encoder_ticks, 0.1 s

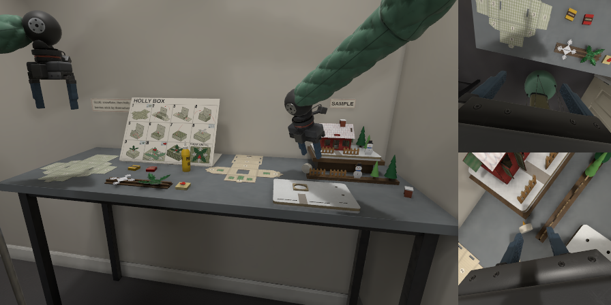R joints 71 55 -104 83 49 -55 90, 852 -538 90, 35 -30 -89, -65 -76 0, 49. L joints 37 51 -49 125 62 -103 59, 595 239 268, 0 0 -100, 0 -100 0, 110. Torso joints 930. Base. Camera -32 -415 334, 94 19 -28, 20 -98 0
2853,2676,867,2991,2603,1422,3074,49,2469,2629,1486,3474,2752,878,2724,110,930,0,0,2048

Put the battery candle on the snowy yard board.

2839,2648,867,2936,2657,1482,2957,56,2469,2629,1486,3474,2752,878,2724,110,930,0,0,2048
